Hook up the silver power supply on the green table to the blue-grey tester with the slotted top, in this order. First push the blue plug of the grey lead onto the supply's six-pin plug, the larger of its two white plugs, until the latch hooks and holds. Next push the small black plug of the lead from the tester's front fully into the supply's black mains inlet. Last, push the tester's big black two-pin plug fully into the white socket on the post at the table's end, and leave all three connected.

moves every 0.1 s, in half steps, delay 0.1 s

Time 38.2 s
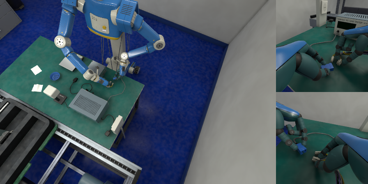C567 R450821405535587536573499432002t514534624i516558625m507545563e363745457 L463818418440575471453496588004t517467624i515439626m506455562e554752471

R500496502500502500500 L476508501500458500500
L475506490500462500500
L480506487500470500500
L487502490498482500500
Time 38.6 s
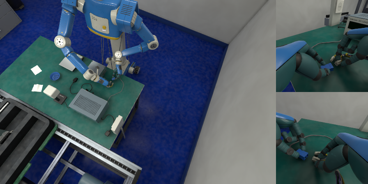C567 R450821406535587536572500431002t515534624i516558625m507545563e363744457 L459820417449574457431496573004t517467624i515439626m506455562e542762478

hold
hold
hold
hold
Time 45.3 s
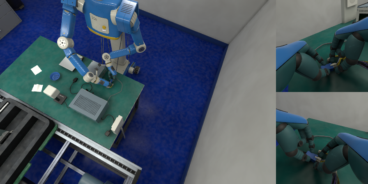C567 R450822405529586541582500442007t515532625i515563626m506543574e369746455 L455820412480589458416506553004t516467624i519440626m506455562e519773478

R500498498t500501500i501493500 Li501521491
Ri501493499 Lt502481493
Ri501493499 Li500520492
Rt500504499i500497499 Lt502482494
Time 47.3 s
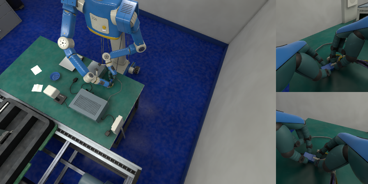C567 R450822404529586541582500442000t517535624i521555626m506545564e369746455 L455820413480589458416506553008t517471625i516440625m506455562e519773478

Rt502518494m500500499 L501470506t500509500i500489500m500500502
Rt502516495i499484493 L503464506t499507500m500501507e496500526
R502500502500492500500 L505458509t498504500i500493500m500501505e493498533
R506500503500480500500t502517494i499483492 L504450513m500501508e493498537
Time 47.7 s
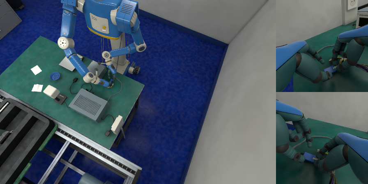C567 R450822404528586542583500445000t518535624i521555625m506545563e370746455 L455813415480589459416506554019t516478625i515430625m506456568e519773482

R510500503500470500500 L506440517m500500506e492496543
R514500504500466500500 L509432519m500500505e489496549
R513500506500466500500e564484475 L510442518e490494543
R515500506500464500500e575478472 L507466511m500500501e493496523
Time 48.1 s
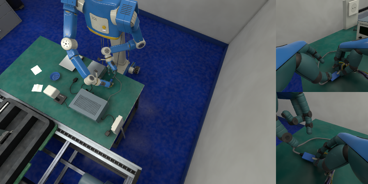C567 R451822405520587546592500460000t519535624i524554625m506545563e379744451 L456803417480589459416506554019t515478625i515429625m506457573e518772490

R515500506500464500500t501518494i496483492e588476474 Lm500500501
R516500504500464500500e610478481
R513500506500472498500
R511498508500484498500
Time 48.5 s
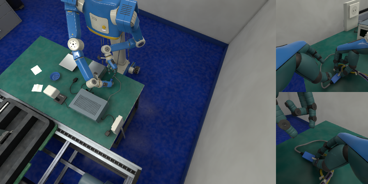C567 R452822405509587549598500481001t521533625i524552625m506545563e397740447 L457802418480589458416506553019t515478625i515429625m506457574e517772491

R507498509
hold
Rt500520493
Rt500515495i496485493
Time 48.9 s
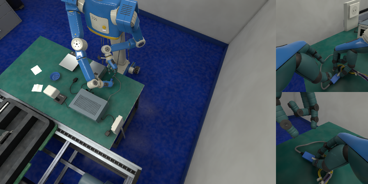C567 R453822405508587549599500483000t521533625i524552625m506545563e399739447 L457802418480589458416506553019t515478625i515429625m506457574e517772491

R500498502t500505499i498496499
R498496500500500500500t500499500i500501500
R500488500t500497500i501503500
R500478502t499495500i502505500
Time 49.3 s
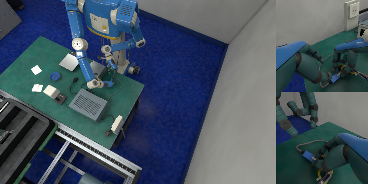C567 R453821404508587549599500483003t522531625i524554625m506545563e399739447 L457802418480589458416506553019t515478625i515429625m506457574e517772491

R498468500t496493499i499513500m500499505
R495462495t495496499i495511500m500498507
R495450491t495499499i493508500m500499509
R495436489t497501500i495503501m500500506
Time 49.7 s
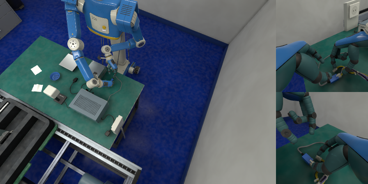C567 R452815403508587549599500483013t517526624i520566625m506543570e391738445 L457802418480589458416506553019t515478625i515429625m506457574e517772491

R496412483t498501500i496501500m500501504e447454476
R496400483i497500500e449444473
R496424487m500500502
Rm500500501
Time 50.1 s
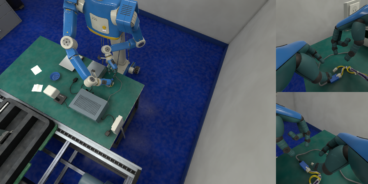C567 R452799400508587549599500483014t515526624i516567625m506544573e382729441 L457802418480589458416506553019t515478625i515429625m506457574e517772491

R500490502
hold
hold
L506510497495514505500t499487499i500511500
L513524492492526513500
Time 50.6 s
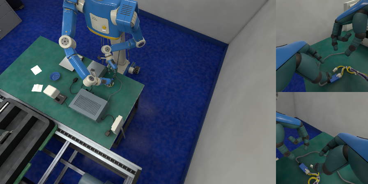C567 R452798400508587549599500483014t515526624i515567625m506543574e381729441 L457802418480589458416506554019t515477625i515429625m506457574e519771491

L519534491490536517500t500491500
L521536491489538519500t501495499i501505499
L519536491489538519500t500498500i500503500
L518536488492536517500t501496499i501505499m500500499
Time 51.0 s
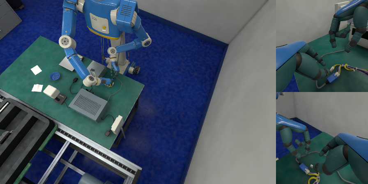C567 R452798400508587549599500483014t515526624i515567625m506543574e381729441 L460808415461583459430502571001t515465624i516441625m506457574e538763488

L514538490494538513500t500500501i500501500m499500500
L511540491495538509500t501495498i501505498m500500499
L509538493497536508500t500502500i500498500m500500501
L503536494499532504500t500501500i500498501
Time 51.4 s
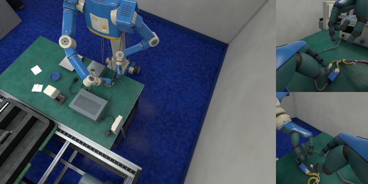C567 R452798400508587549599500483014t515526624i515567625m506543574e381729441 L462816413445577468449501586000t516462623i517445624m506457574e550756481

L492528501500528500500
L483520508500524500500
L478508515500518500500
L475504519500512500500t499504502
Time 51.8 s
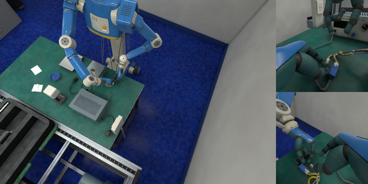C567 R452798400508587549599500483014t515526624i515567625m506543574e381729441 L461821414440576478465500594000t516460623i516442625m506457574e552753476

L469504522500510500500t498507503
L471502522500508500500t498510503
L470502524500510498500t498513504
L472502524500512498500t497515504
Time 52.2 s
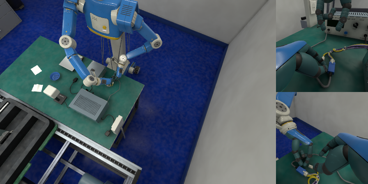C567 R452798400508587549599500483014t515526624i515567625m506543574e381729441 L456821417438576482472501596000t517456622i516442626m506457574e551754475

L474502525502514498500t497516504
L476504525502514500500t496517504
L476504525500514500500t496518504
L481502522500514500500t497511502
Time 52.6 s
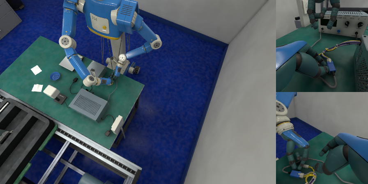C567 R452798400508587549599500483014t515526624i515567625m506543574e381729441 L452822421437577487480500598003t515468625i516442626m506457574e551755474

L494492511500514500500t501496499
L510488503500514500500t501492498i499500500
L516482498500516502500t501491498
L517476496499520506500t501495499
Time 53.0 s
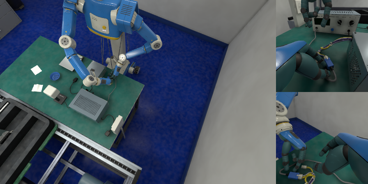C567 R452798400508587549599500483014t515526624i515567625m506543574e381729441 L452821423436577493489500599003t515467625i516442626m506457574e554751470

L513466496501524510500
L508456497502528514500
L506452499502530516500
L506454499500528516500
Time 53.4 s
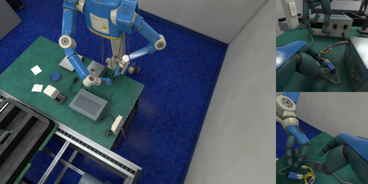C567 R452798400508587549599500483014t515526624i515567625m506543574e381729441 L454814422431572504506499600000t515464624i516442626m506457574e561742463

L504468501500520512500
hold
L500496502
hold
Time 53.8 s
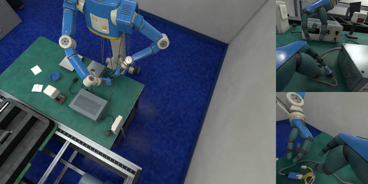C567 R452798400508587549599500483014t515526624i515567625m506543574e381729441 L455809422427567513517500599000t515464624i516442626m506457574e563738461

hold
Rt500499501i500502501m500500501
Rt499491502i500511502m500500509
Rt499478502i500524502m498513534
Rt500468499i503531499m497542548
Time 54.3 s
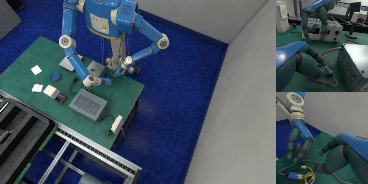C567 R452798400508587549599500483038t514512627i515585628m505547597e381729441 L455809422427567513517500599000t515464624i516442626m506457574e563738462

Rt501470497i503525497m498555540
Ri505515496m500545517
Ri504507498m501528502
Rt500497499
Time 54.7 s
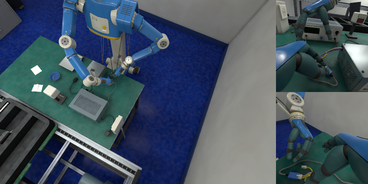C567 R452798400508587549599500483096t515489623i520602625m504599626e381729441 L455809422427567513517500599000t515464624i516442626m506457574e563738462

hold
R479494503498502500500t500514501i500490500m500488500 L497496504500502500500t500511500i499490500
R439488504498506500500t500516501i500489500m500488500 L493498505500506502500t500513500i499488500
R398482504498508502500t500515501i500488500m500488500 L487498508499510504500
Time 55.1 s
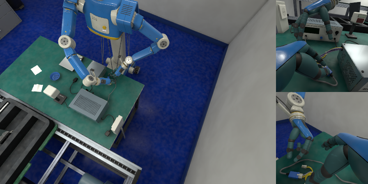C567 R448797400509587549598500482081t516499624i521595626m504596625e376728442 L454809422427566514518500598011t515471625i515435626m506457575e563738461

R380480507498510502500t499512500i500490500m500488500 L482500510501510504500t500506500
R380480507496510499500t499513500i500488500m500488500e399482530 L482498510501510504500i500498500
R380480507496510499500t500511500i500488500m500488500 L487498508501512504500
R382484506498510502500t500504500i500496500m500495500 L487498508501512504500
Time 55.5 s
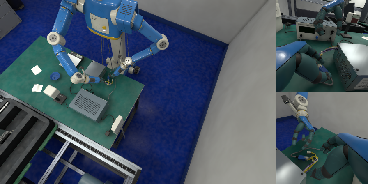C567 R425794400512588546597500475053t515513624i521581625m504582625e356725448 L451809424426564520525500597019t515477625i515430626m506457575e562739460

R382490506498510502500t500502500i500496500m500495500 L489500509501512504500
R382500506498510502500i500498500m500499500 L487500508501510504500
R382508508498508500500t501507499i500494499m500497499e448494537 L487498508501512504500
R382514506498508500500t500502500i500498500 L485498508501512504500
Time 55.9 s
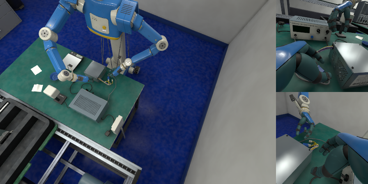C567 R403794401514589543595500469046t515516624i521577625m504578625e343724456 L449810425426562526532500595019t515477625i515429626m506457575e561740458

R382522506498510502500i501500500m500499500 L487500508501512504500
R384528506498510502500t500498500i500502500 L487500508501510504500
R386530506496510501500i500501500 L487498508501510504500
R386532506496510501500t500499500e487508518 L487498508501512504500
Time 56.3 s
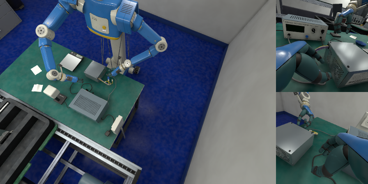C567 R381799401516590541593500463045t515517624i521577625m504577625e337726462 L446810427426559532539500592019t515477625i515429626m506457575e560741456

R386532506498510502500e497508510 L485498508501512504500
R406526505498508502500e502510500 L487498506501510504500
R447516505e504508499
hold
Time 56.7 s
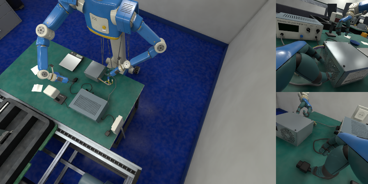C567 R363805402518591538591500458046t515516624i521577625m504577625e336727464 L444810428427557537545500589019t515477625i515429626m506457575e558742454

L502498502
hold
hold
hold
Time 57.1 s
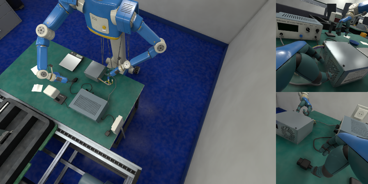C567 R363805402518591538591500458046t515516624i521577625m504577625e336727464 L444810428427557537545500589019t515477625i515429626m506457575e558743454

hold
R502496500
hold
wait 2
R508522517500502500500
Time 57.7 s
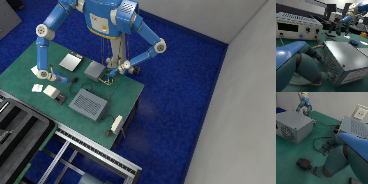C567 R363805402518591538591500458046t515516624i521577625m504577625e337727463 L444810428427557537545500589019t515477625i515429626m506457575e558743454

R516546532500504500500
R520558541500504500500
R517550535500504500500
R511538524
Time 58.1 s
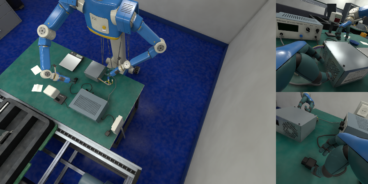C567 R366814408518591538590500456046t515516624i521577625m504577625e336732468 L444810428427557537545500589019t515477625i515429626m506457575e558742454

R506528513
R503520506
R501518504
hold
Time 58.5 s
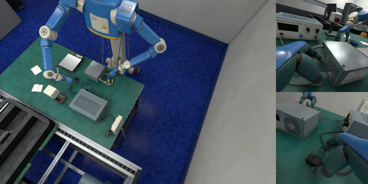C567 R367820409519590538590500455046t515516624i521577625m504577625e338735468 L444810428427557537545500589019t515477625i515429626m506457575e558742454

R500502502
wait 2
R500498502t500505500i500495500m500495500
R501500504498498500500
Rt500505500i500495500m500495500
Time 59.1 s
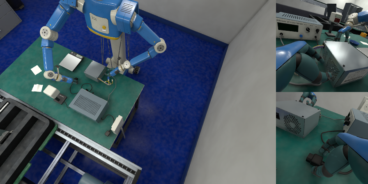C567 R367820409519591538590500456039t515519624i521574625m504574625e338735468 L444810428427557537545500589019t515477625i515429626m506457575e558743454

Rt500504500i500495500m500495500
Rt500504500i500495500m500495500
Rt500504500i500495500m500495500
Rt500504500i500495500m500495500
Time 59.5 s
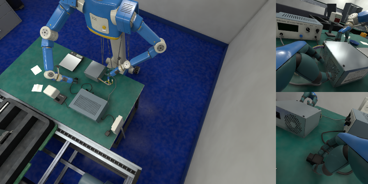C567 R367821410519591538590500456029t515524624i521568625m504568625e338736468 L444810428427557537545500589019t515477625i515429626m506457575e558743454

Rt500505500i500495500m500495500
Rt500504499i500498499m500499499
Rt501514496i500492497m500496498
Rt502524493i499487496m500493497
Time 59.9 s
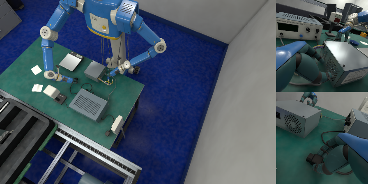C567 R367821410518591538590500456026t515525624i521566625m504566625e338736468 L444810428427557537545500589019t515477625i515429626m506457575e558743454

R500498502t502526492i499484495m500492497
Rt502525492m500491497
Ri500483495m500490497
hold
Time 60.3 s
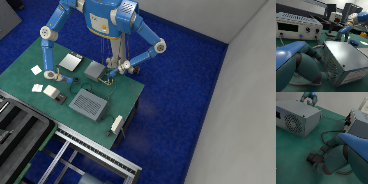C567 R367821410519591538590500456024t515526624i521566625m504566625e338736468 L444810428427557537545500589019t515477625i515429626m506457575e558743454

R501490504500502500500
R501476506500504500500 L497498504
R504470517502514500500e462478529
R508472529502528498500e446476553 L495496503
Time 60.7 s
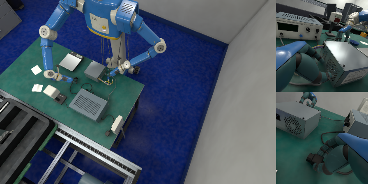C567 R368817411520591537587501451024t515526624i522565625m504566625e335734471 L444810428427557537545500589019t515477625i515429626m506457575e558743454

R515478540503538496500 L495498503
R518482545503542496500 L495498505
R518482545503542496500
R518484545503542496500 L497496504
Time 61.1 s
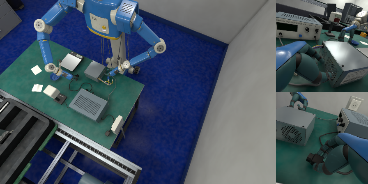C567 R371814419532589532571500429024t515526624i522565625m504566625e324730485 L443810429427557537545500589019t515477625i515429626m506457575e558743454

R518486545501542496500 L497498504
R518488543501542496500 L497498504
R518488545501542496500 L497498504
R518488545503542496500e475464547
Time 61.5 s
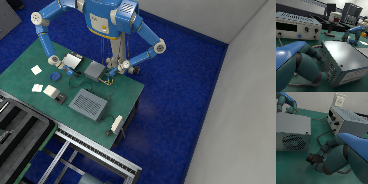C567 R375812427541588522548499412024t515526624i522565625m504566625e318726498 L442810429427557537545500589019t515477625i515429626m506457575e558743453

R518490545502542498500e477456535 L498498502
R518492543500542498500e480446515 L497498504
R521492539501538496500e484436486 L497498504
R519490537501534494500e491424450 L497498504
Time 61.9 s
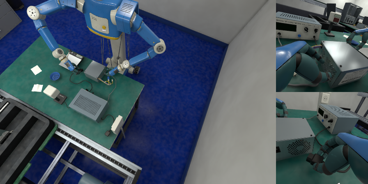C567 R378811434547588512526500404024t515526624i522565625m504566626e314715502 L442810429427557537545500589019t515477625i515429626m506457575e557743453

R517490535501532496500e499430437
R515492536501536496500e503448448 L498498502
R514498542500540498500
R516498547500540498500 L497498504
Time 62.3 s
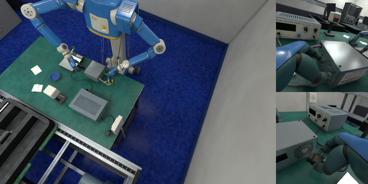C567 R382810441551586499500499400024t515526624i522565625m504566626e314705493 L441810429427557537545500589019t515477625i515429626m506457575e557744453

R519498549500542498500 L497498504
R520500547500542498500 L495498503
R520500547500542498500t504525491i498484494 L497498504
R520500545498542498500 L497498504
